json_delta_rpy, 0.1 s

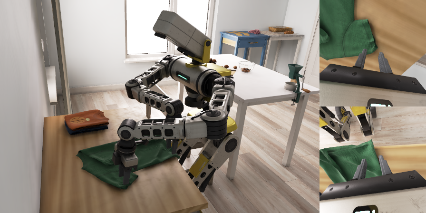R 256 166 49, -3 -7 -100, -2 100 -7, 36. L 519 264 52, 7 -7 -99, -1 100 -7, 35. Base. Camera 803 1041 710, -44 -80 -41, -88 47 3

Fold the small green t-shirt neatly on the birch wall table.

{"right": {"position": {"x": 0.0, "y": 0.6, "z": -4.7}}, "left": {"position": {"x": 0.1, "y": 0.2, "z": -5.0}, "rotation": {"roll": -0.1, "pitch": 0.2, "yaw": 0.0}}}
